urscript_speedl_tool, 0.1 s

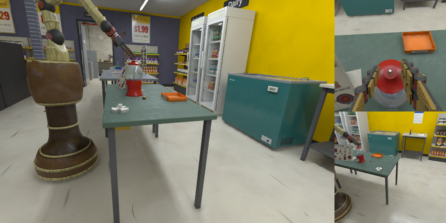R -291 -13 1457, 65 73 21, 31 1 -95, 46. Base. Camera 1050, 1 29 96, 100 -4 0

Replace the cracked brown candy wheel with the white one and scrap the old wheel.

speedl(in_tool([-0.020, 0.002, 0.040, 0.00, 0.00, 0.00]), a=5)
rq_move(166)
set_base([0.000, 0.000, 0.00])
